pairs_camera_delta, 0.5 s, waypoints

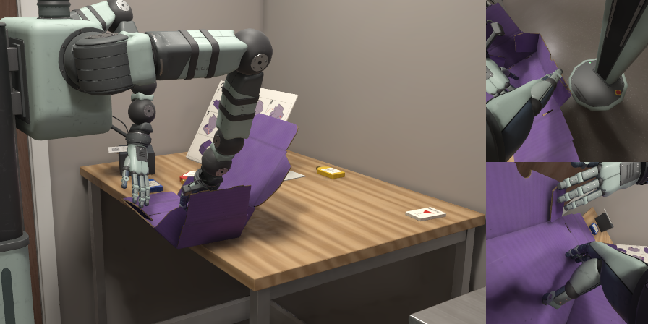R -124 145 1572, 2 95 30, -59 -23 77, 81, tips 13 -8 102, 17 82 106, 3 90 105, -11 91 102. L -311 65 1616, -52 79 34, -50 -60 62, 26, tips 47 -87 62, 23 -123 79, 3 -129 85, -15 -121 82. Base. Camera 1307, 1 -97 -25

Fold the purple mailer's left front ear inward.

R: position x=+2 y=-18 z=-8 rotation rx=-1.0 ry=+0.4 rz=-0.2 grip=-24 thumb thumb_x=+0 thumb_y=+17 thumb_z=+3 index index_x=+0 index_y=-10 index_z=+0 middle middle_x=+0 middle_y=-10 middle_z=+0 ring ring_x=+0 ring_y=-10 ring_z=+0 | L: position x=-2 y=-24 z=+23 rotation rx=-1.1 ry=+0.1 rz=-2.5 grip=-1 index index_x=+0 index_y=+2 index_z=+3 ring ring_x=+0 ring_y=+0 ring_z=+0 | base forward=+0 left=+0 turn_left=+0.0
